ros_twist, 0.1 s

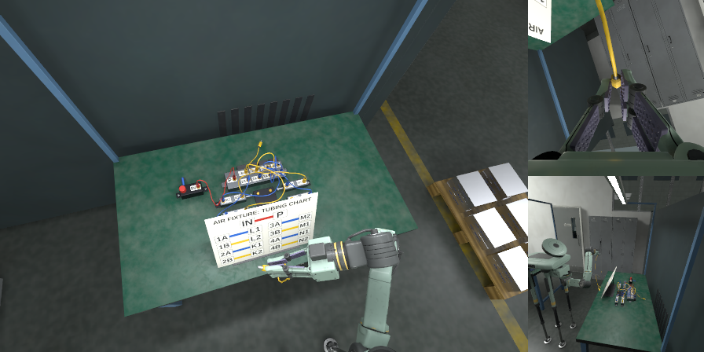R 566 241 492, 16 88 -44, -90 31 31, 12. Base. Camera 507 344 1189, 39 -19 -90, -28 -96 8

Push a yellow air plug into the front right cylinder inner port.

twist: {linear: {x: -0.048, y: -0.217, z: 0.105}, angular: {x: 0.23, y: -0.14, z: 0.25}}
gripper: {position: 0.000}
cmd_vel: {linear: {x: 0.000, y: 0.000}, angular: {z: 0.00}}
